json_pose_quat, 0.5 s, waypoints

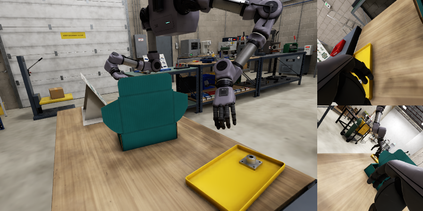R 328 -93 144, 8 30 -95, -25 93 27, 65, tips 15 7 125, 24 87 126, 5 87 126, -14 87 121, -37 88 109. L 196 534 90, -8 15 -99, -89 -46 0, 56, tips 15 -11 124, 24 -82 125, 5 -82 125, -14 -82 121, -36 -83 109. Base. Camera 749 940 378, -51 -80 -30, -83 55 -7
{"right": {"position": [0.328, -0.093, 0.144], "rotation": [0.058, -0.117, 0.981, 0.146], "gripper": 0.065, "thumb": [0.015, 0.007, 0.125], "index": [0.024, 0.087, 0.126], "middle": [0.005, 0.087, 0.126], "ring": [-0.014, 0.087, 0.121], "little": [-0.037, 0.088, 0.109]}, "left": {"position": [0.196, 0.534, 0.090], "rotation": [0.042, -0.850, 0.519, 0.073], "gripper": 0.056, "thumb": [0.015, -0.011, 0.124], "index": [0.024, -0.082, 0.125], "middle": [0.005, -0.082, 0.125], "ring": [-0.014, -0.082, 0.121], "little": [-0.036, -0.083, 0.109]}, "base": [0.000, 0.000, 0.000]}

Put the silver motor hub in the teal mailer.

{"right": {"position": [0.328, -0.094, 0.144], "index": [0.024, 0.086, 0.126], "little": [-0.037, 0.089, 0.109]}, "left": {"position": [0.247, 0.681, 0.085], "rotation": [0.038, -0.900, 0.426, 0.078], "thumb": [0.015, -0.010, 0.124], "index": [0.023, -0.082, 0.125], "middle": [0.005, -0.083, 0.125], "ring": [-0.014, -0.083, 0.122], "little": [-0.035, -0.082, 0.109]}}
